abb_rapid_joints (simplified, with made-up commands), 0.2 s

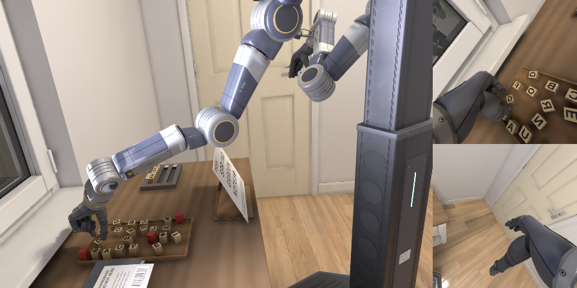R joints -66 50 71 127 -37 -98 -36, 422 -165 334, 0 0 -100, 100 0 0, 96, tips 15 -12 123, 21 106 124, 4 106 125, -13 107 122, -28 104 102. L joints 80 40 10 36 28 -57 -68, 237 730 50, 0 0 -100, -84 -54 0, 13, tips 15 -27 124, 15 -67 126, 6 -43 74, -10 -40 66, -21 -39 59. Torso joints 687. Base. Camera -587 724 550, 85 -40 -34, -46 -88 -10
T_ROB_R: MoveAbsJ [-65.5,49.8,71.5,127.5,-37.3,-97.5,-36.3], v10, fine, tool0;
T_ROB_R: g_MoveTo 96.0;
T_ROB_R: Set_thumb [14.9,-12.0,123.1];
T_ROB_R: Set_index [21.1,105.6,124.2];
T_ROB_R: Set_middle [3.9,106.3,125.3];
T_ROB_R: Set_ring [-12.6,106.7,121.6];
T_ROB_R: Set_little [-28.2,104.3,102.2];
T_ROB_L: MoveAbsJ [80.0,40.1,10.2,35.7,28.4,-56.7,-68.4], v10, fine, tool0;
T_ROB_L: g_MoveTo 13.0;
T_ROB_L: Set_thumb [14.9,-27.0,124.0];
T_ROB_L: Set_index [14.8,-66.8,125.7];
T_ROB_L: Set_middle [6.0,-43.0,74.2];
T_ROB_L: Set_ring [-10.2,-40.0,65.9];
T_ROB_L: Set_little [-21.1,-38.8,59.3];
Set_torso [687.4];
Set_base [0.0,0.0,0.0];

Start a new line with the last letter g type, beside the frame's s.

T_ROB_R: MoveAbsJ [-65.4,49.8,71.5,127.4,-37.2,-97.6,-36.4], v10, fine, tool0;
T_ROB_L: MoveAbsJ [81.3,42.5,9.9,31.6,30.6,-59.0,-76.0], v100, fine, tool0;
T_ROB_L: g_MoveTo 12.8;
T_ROB_L: Set_thumb [15.2,-27.5,124.0];
T_ROB_L: Set_index [14.5,-66.6,125.6];
T_ROB_L: Set_middle [5.8,-43.5,73.7];
T_ROB_L: Set_ring [-10.2,-40.0,65.7];
T_ROB_L: Set_little [-20.8,-38.9,59.4];
